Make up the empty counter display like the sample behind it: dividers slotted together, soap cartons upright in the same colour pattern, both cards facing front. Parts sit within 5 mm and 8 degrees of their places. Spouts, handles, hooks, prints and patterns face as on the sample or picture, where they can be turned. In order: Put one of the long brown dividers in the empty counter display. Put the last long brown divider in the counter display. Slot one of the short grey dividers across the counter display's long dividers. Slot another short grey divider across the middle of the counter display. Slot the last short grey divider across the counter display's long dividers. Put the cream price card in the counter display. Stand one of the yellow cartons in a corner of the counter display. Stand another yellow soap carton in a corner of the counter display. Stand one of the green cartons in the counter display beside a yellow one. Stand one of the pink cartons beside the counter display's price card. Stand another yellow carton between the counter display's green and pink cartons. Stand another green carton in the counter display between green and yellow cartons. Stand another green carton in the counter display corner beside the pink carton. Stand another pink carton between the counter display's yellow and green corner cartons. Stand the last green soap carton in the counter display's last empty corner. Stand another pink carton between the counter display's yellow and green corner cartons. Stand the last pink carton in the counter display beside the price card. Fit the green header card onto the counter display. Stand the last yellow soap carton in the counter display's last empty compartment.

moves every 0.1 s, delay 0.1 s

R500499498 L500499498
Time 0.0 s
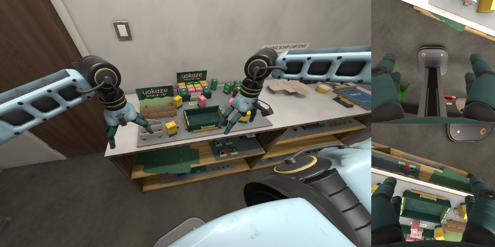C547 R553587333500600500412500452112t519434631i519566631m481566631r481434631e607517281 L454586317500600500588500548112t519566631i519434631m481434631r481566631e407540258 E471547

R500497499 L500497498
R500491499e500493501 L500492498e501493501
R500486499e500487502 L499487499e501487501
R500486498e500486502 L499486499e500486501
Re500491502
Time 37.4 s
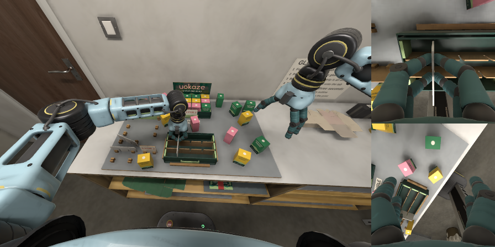C550 R580579320500600500545500411112t519434631i519566631m481566631r481434631e623543259 L494627334498600502600502494000t519506630i519494631m481494631r481506630e426561302 E503550

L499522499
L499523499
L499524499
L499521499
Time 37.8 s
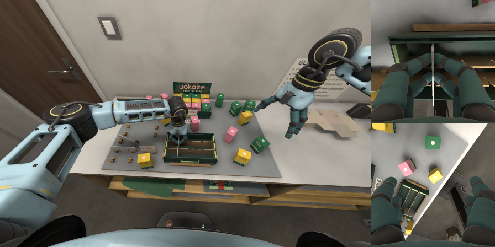C550 R580579320500600500545500411112t519434631i519566631m481566631r481434631e623543260 L494634334498600501600502494000t519506630i519494631m481494631r481506630e427563302 E503550

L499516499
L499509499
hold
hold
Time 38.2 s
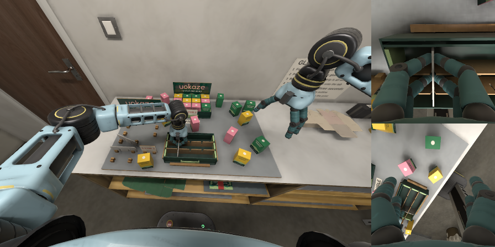C550 R580579320500600500545500411112t519434631i519566631m481566631r481434631e623543260 L494638335498600502600502494000t519506630i519494631m481494630r481506630e427565302 E503550

hold
L499502499t500480488i500532477m500531478r500470478
L499500499t500493497i500512494m500512494r500489494
L499498499t500501500i500499500m500499500r500501500
L499496499t500503500i500497500m500497500r500503500
L499487498t500505500i500495500m500495500r500504500
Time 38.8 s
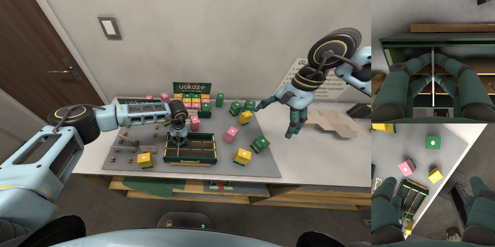C550 R580579320500600500545500411112t519434631i519566631m481566631r481434631e623543260 L494638335498600501600502494000t519507631i519492631m481493631r481508630e427565302 E503550

L497476499t500513500i500488500m500487500r500513500
L487466499500494500500
L475463501500487499500t500508500i500492500m500492500r500508500
L460472502500481499500t500502500i500497500r500503500
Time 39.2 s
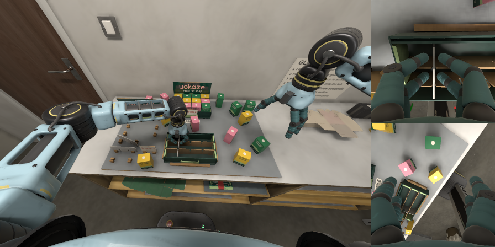C550 R580579320500600500545500411112t519434631i519566631m481566631r481434631e623543259 L493632334498600502600502495019t519518631i519483631m481483631r481517631e425562302 E503550

L449484503500477499500
L443493504499476500500
L442498504499475500500
L444499503499475500500
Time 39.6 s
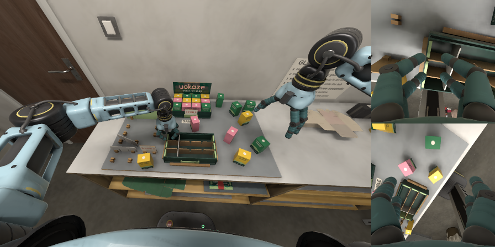C550 R580579320500600500545500411112t519434631i519566631m481566631r481434631e623543259 L479625336499600502598501518024t519520631i519480631m481480631r481520631e413559298 E503550

L445500503499474500500
L446500503500474500500
L446500503500474500500
L446500503500475500500
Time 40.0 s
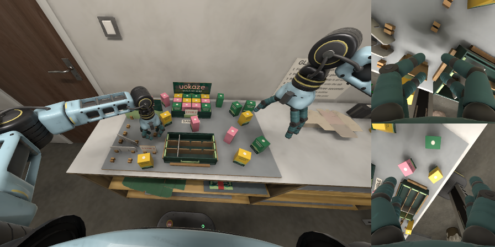C550 R580579320500600500545500411112t519434631i519566631m481566631r481434631e623543260 L461625337499600500589500545024t519520631i519480631m481480631r481520631e401559290 E503550

L446500503500475500500
L445500504500475500500
L444499504500475500500
L442499504500474500500
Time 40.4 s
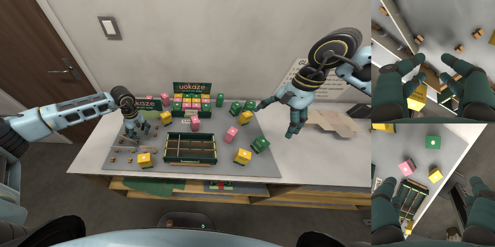C550 R580579320500600500545500411112t519434631i519566631m481566631r481434631e623543260 L444625338500600500573500568024t519520631i519480631m481480631r481520631e393558282 E503550

L442500503500475500500
L447506503500478500500e487495482
L457510502500482500500
L472510501500488500500
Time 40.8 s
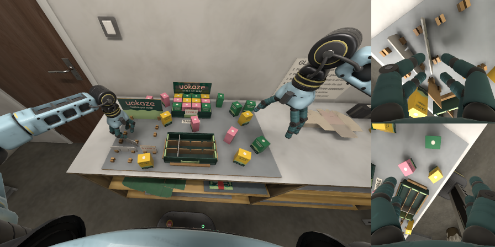C550 R580579320500600500545500411112t519434631i519566631m481566631r481434631e623543260 L426625340500600500551500586024t519520631i519480631m481480631r481520631e387557275 E503550

hold
hold
hold
hold
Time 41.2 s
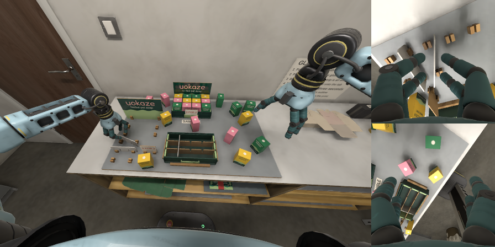C550 R580579320500600500545500411112t519434631i519566631m481566631r481434631e623543260 L418628340500600500542500591024t519520631i519480631m481480631r481520631e386557273 E503550

hold
hold
L501499499
hold
L502499499
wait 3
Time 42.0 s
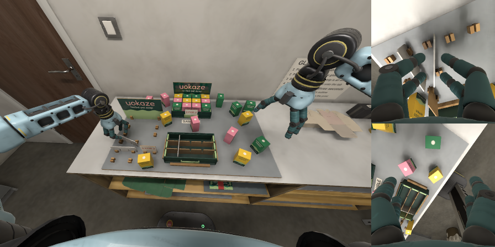C550 R580579320500600500545500411112t519434631i519566631m481566631r481434631e623543260 L419628340500600500542500591024t519520631i519480631m481480631r481520631e386557273 E503550

L500509500t500496500i500505500m500505500r500496500
L500518500
L500525500t500496500i500505500
L501526500t500496500i500505500m500505500r500496500
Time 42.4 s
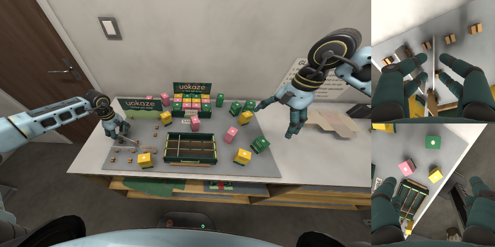C550 R580579320500600500545500411112t519434631i519566631m481566631r481434631e623543260 L419631341500600500542500591017t519517631i519484631m481484631r481517631e386557273 E503550

L500521500t500496500i500505500m500505500r500496500
L500516499t500496500i500505500m500505500
L500509499t500496500i500505500m500505500r500496500
Lt500496500i500505500m500505500r500496500
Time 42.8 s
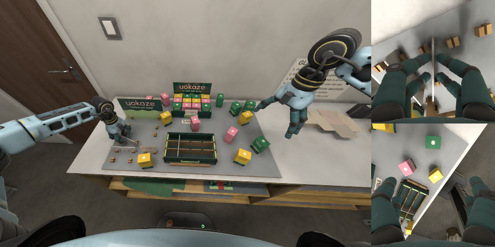C550 R580579320500600500545500411112t519434631i519566631m481566631r481434631e623543260 L419638341500600500542500591007t519512631i519489631m481489631r481513631e387560275 E503550

Lt500496500i500505500m500505500
Lt500496500i500505500m500505500r500496500
L500498499t500501500i500501500r500496501
L500496499t500499500i500502499m500501499r500499500
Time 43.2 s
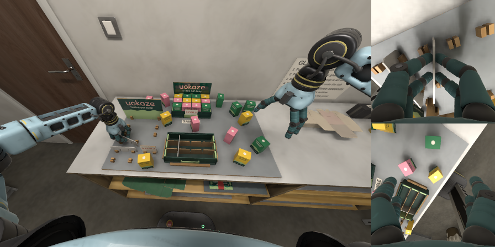C550 R580579320500600500545500411112t519434631i519566631m481566631r481434631e623543260 L419639341500600500542500591000t519509631i519493632m481493632r481510631e387560275 E503550

L500487499t500488494i500518490m500517490r500484492
L501475499500501500500t500478487i500532478m500531478r500470480
L505460498500506500500t500472481i500540467m500539467r500462469
L512450497500511500500t500474482m500538468r500463470
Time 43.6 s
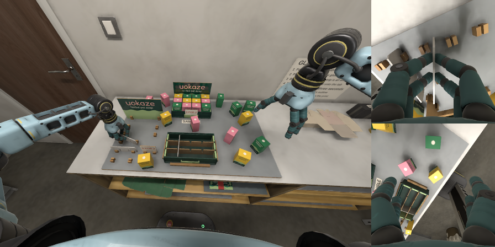C550 R580579320500600500545500411112t519434631i519566631m481566631r481434631e623543260 L419634341500600500543500590000t519507630i519494631m481495630r481508630e387559274 E503550

L525448497500516500500m500537469
L538454495500519500500t500475484r500464471
L552467494500521500500
L561481493500523500500
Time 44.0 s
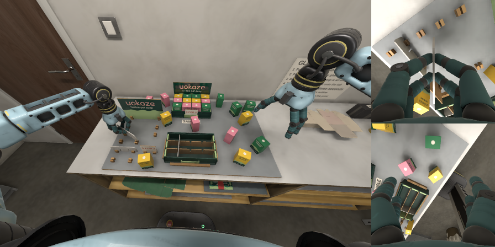C550 R580579320500600500545500411112t519434631i519566631m481566631r481434631e624543260 L427619340500600501558499582000t519507630i519495631m481495630r481507630e387555275 E503550

L566491493500523500500e524499530
L568496493500524500500e528500532
L567498492500524500500e532500533
L567499492500524500500e534500532
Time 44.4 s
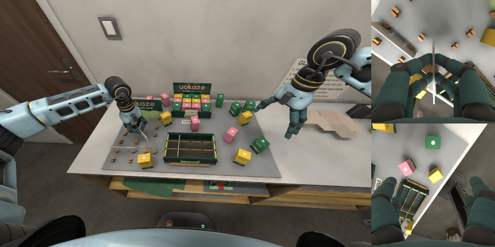C550 R580580320500600500545500411112t519434631i519566631m481566631r481434631e623543260 L448616338500600500577500564000t519507630i519495631m481495630r481507630e393555283 E503550

L567499492500524499500
L567500492500524499500
L567500492500524499500
L567500492500523499500
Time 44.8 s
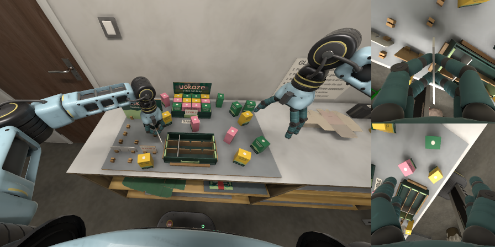C550 R580579320500600500545500411112t519434631i519566631m481566631r481434631e623543260 L470615336500600500591500541000t519507630i519495631m481495630r481507630e404555293 E503550

L568499492500523499500
L568500492500522499500
L567502492500522500500
L563506492500520500500
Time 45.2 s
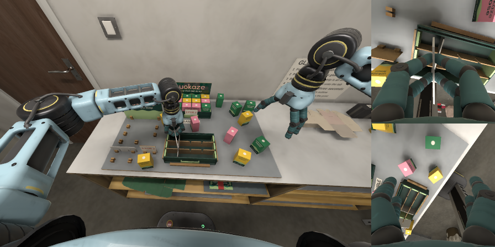C550 R580579320500600500545500411112t519434631i519566631m481566631r481434631e623543259 L492615334500600500599500516000t519507630i519495631m481495630r481507630e420556301 E503550

L549516494501517499500
L532524496501513499500
L515522497501508499500
hold
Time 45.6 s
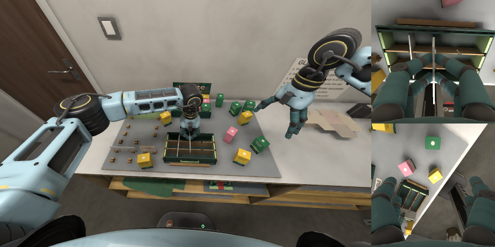C550 R580579320500600500545500411112t519434631i519566631m481566631r481434631e623543259 L508621332500600500600500498000t519507630i519495631m481495630r481507630e436558305 E503550

hold
hold
hold
hold
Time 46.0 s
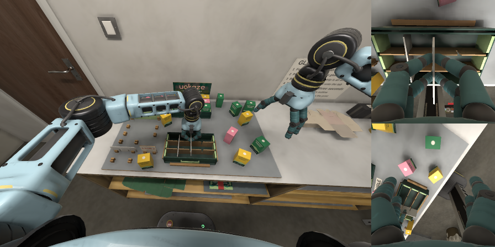C550 R580579320500600500545500411112t519434631i519566631m481566631r481434631e623543259 L509623332500600500600500496000t519507630i519495631m481495630r481507630e437560304 E503550

hold
hold
L498499500
hold
L498499499r500463470
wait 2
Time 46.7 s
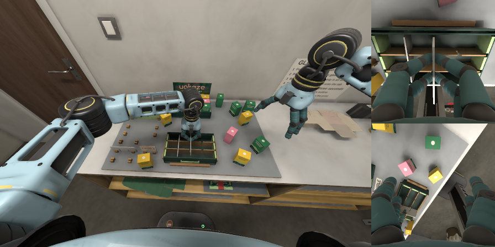C550 R580579320500600500545500411112t519434631i519566631m481566631r481434631e623543259 L508623332500600500600500496000t519507630i519495631m481495630r481507630e437560304 E503550

hold
L499504500499501499500
L499508502
L499510502
L500509501499501500500
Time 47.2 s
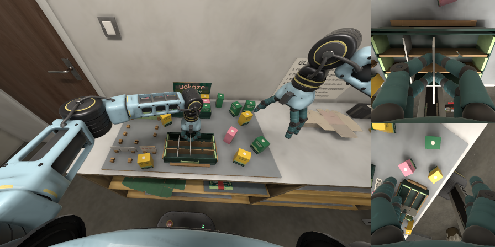C550 R580579320500600500545500411112t519434631i519566631m481566631r481434631e623543260 L508624333501600499600499495000t519507630i519495631m481495630r481507630e437560304 E503550

L500508499
L499509499
L499513499
L498518499
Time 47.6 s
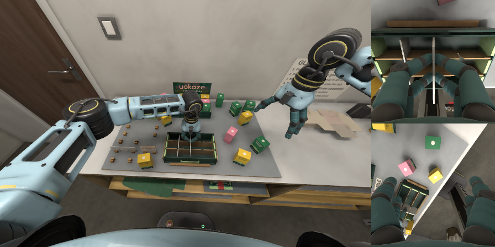C550 R580579320500600500545500411112t519434631i519566631m481566631r481434631e623543259 L508627333500600498600500494000t519507630i519495631m481495630r481507630e438562304 E503550

L499521499
L499523499
L499523499
L499523499
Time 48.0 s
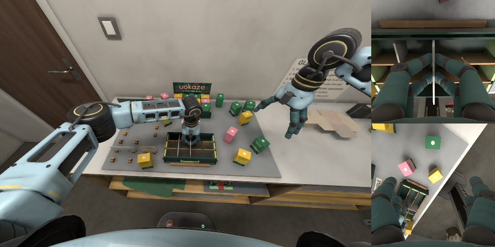C550 R580579320500600500545500411112t519434631i519566631m481566631r481434631e623543260 L508634333500600498600500494000t519507630i519495631m481495630r481507630e439565304 E503550

L499518499
L499513499
hold
hold
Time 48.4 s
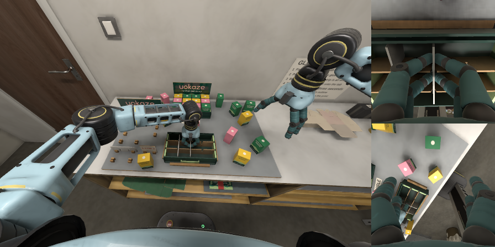C550 R580579320500600500545500411112t519434631i519566631m481566631r481434631e623543260 L509639333500600499600500494000t519507630i519495631m481495630r481507630e440567304 E503550

hold
L498503500t500481490i500531478m500530479r500470479
L498500500t500493497i500512494m500511494r500489494
L498498500t500501500i500499500m500499500r500501500
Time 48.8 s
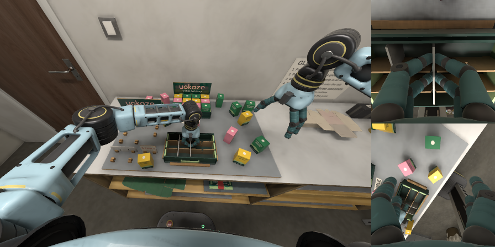C550 R580579321500600500545500411112t519434631i519566631m481566631r481434631e623543260 L509639333500600499600500494000t519507630i519495631m481495630r481508630e440567304 E503550

L499496500t500503500i500497500m500497500r500503500
L499487499t500505500i500495500m500495500r500504500
L498477499500499500500t500512500i500486500m500486500r500511500
L490465498501494500500
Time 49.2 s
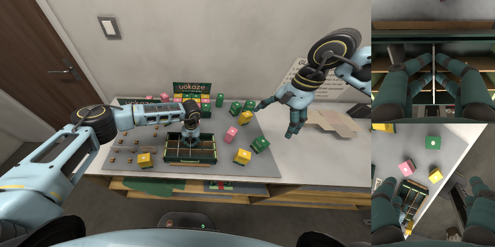C550 R580579320500600500545500411112t519434631i519566631m481566631r481434631e623543259 L508636333500600498600500494005t519511630i519490631m481491630r481512630e439566303 E503550

L480462497501488500500t500506501i500491500m500491501r500507501
L466469496500482500500i500497500
L455482495499478500500
L448493495499476500500
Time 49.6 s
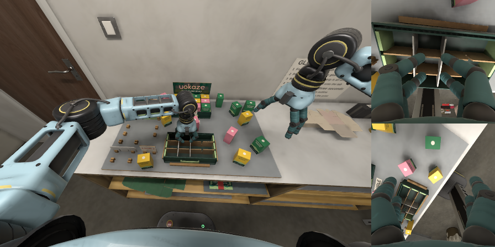C550 R580579320500600500545500411112t519434631i519566631m481566631r481434631e623543260 L502626332501600500600499507023t519520631i519480631m481480631r481520631e433562304 E503550

L447498495500476500500
L447500494500476500500
L449500494500476500500
L450500494499475501500
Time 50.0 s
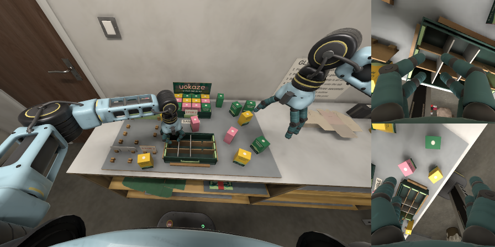C550 R580579320500600500545500411112t519434631i519566631m481566631r481434631e623543259 L485625331501600500594499534023t519520631i519480631m481480631r481520631e418560299 E503550

L451500495499475501500
L451500495499475501500
L452500495500476500500
L452499495500476500500
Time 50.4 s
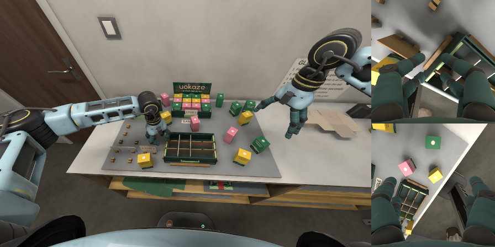C550 R580579320500600500545500411112t519434631i519566631m481566631r481434631e623543259 L470625330501600500581499559023t519520631i519480631m481480631r481520631e405560292 E503550

L452499495500476501500e471493475
L452500495499476501500
L452500495499476501500
L452500495500475500500
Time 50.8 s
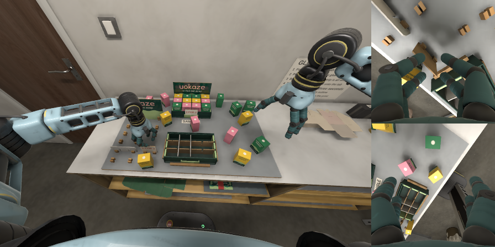C550 R580579320500600500545500411112t519434631i519566631m481566631r481434631e623543260 L454625328501600500563499578023t519520631i519480631m481480631r481520631e394558284 E503550

L451499495500475500500
L450499495500476501500
L448500495500476501500
L447500495500476501500
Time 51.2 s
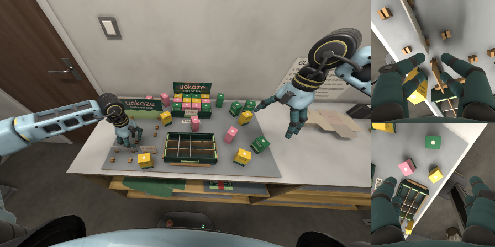C550 R580579320500600500545500411112t519434631i519566631m481566631r481434631e623543260 L438625327501600500539499592023t519520631i519480631m481480631r481520631e386557274 E503550

L446501495500476501500
L452505495500479501500
L460510496500482501500
L475510497
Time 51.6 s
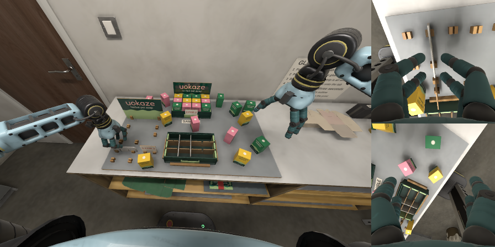C550 R580579320500600500545500411112t519434631i519566631m481566631r481434631e623543260 L422626326500600500514500599023t519520631i519480631m481480631r481520631e381556264 E503550

L487506498500494500500
hold
hold
hold
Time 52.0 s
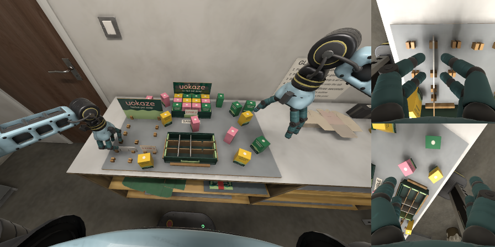C550 R580579320500600500545500411112t519434631i519566631m481566631r481434631e623543260 L417628325500600500506500600023t519520631i519480631m481480631r481520631e380556260 E503550

hold
hold
L501499499
L502499499
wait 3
